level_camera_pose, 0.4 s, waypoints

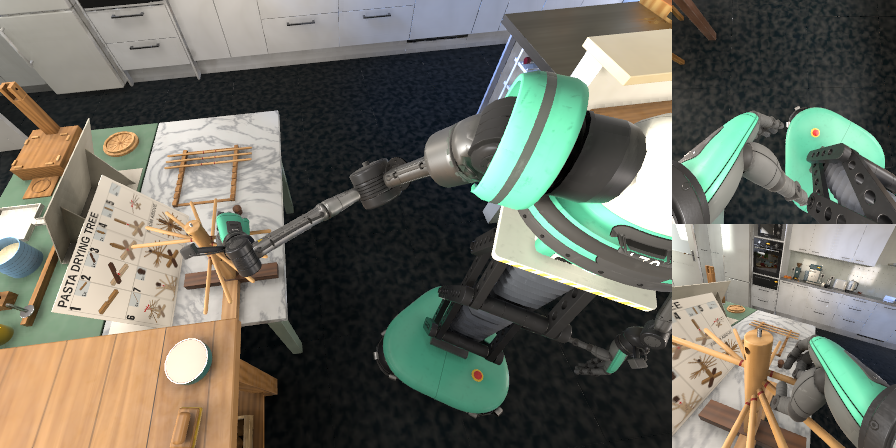R -328 698 405, -50 85 15, -11 -24 96, 11, tips 17 29 106, 18 65 108, 7 44 74, -10 40 66, -21 39 59. L 716 1061 165, -61 72 33, -37 -62 69, 96, tips 15 12 123, 21 -106 124, 4 -106 125, -13 -107 122, -28 -104 102. Base. Camera 1718, -3 85 53, 100 3 0
R418675351450585515489476596011t500500500i500500500m500500500r500500500l500500500 L679765291439572533463438569096t500500500i500500500m500500500r500500500l500500500 B500500500

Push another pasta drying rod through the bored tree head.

R424666351450585514487476596012t499500500i499501499l501500499
